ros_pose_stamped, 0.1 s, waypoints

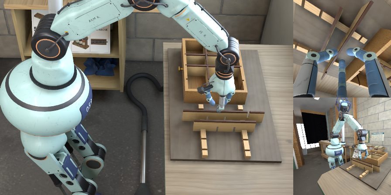R 565 21 904, 0 0 -100, -13 99 0, 27, tips 0 -21 146, 18 10 146, -19 11 146. Base. Camera 463 -1211 2189, -9 69 -72, 99 15 2
pose: {position: {x: 0.5646, y: 0.0205, z: 0.9040}, orientation: {x: -0.067, y: 0.998, z: -0.002, w: 0.001}}
gripper: {position: 0.0271}
thumb: {thumb_x: 0.0000, thumb_y: -0.0212, thumb_z: 0.1462}
index: {index_x: 0.0184, index_y: 0.0104, index_z: 0.1461}
middle: {middle_x: -0.0192, middle_y: 0.0112, middle_z: 0.1465}
base: {forward: 0.0000, left: 0.0000, turn_left: 0.000}

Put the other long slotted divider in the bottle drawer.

pose: {position: {x: 0.5650, y: 0.0197, z: 0.8879}, orientation: {x: -0.067, y: 0.998, z: -0.002, w: 0.000}}
gripper: {position: 0.0192}
thumb: {thumb_x: 0.0000, thumb_y: -0.0162, thumb_z: 0.1447}
index: {index_x: 0.0129, index_y: 0.0074, index_z: 0.1441}
middle: {middle_x: -0.0127, middle_y: 0.0072, middle_z: 0.1440}
base: {forward: -0.0004, left: -0.0002, turn_left: 0.000}
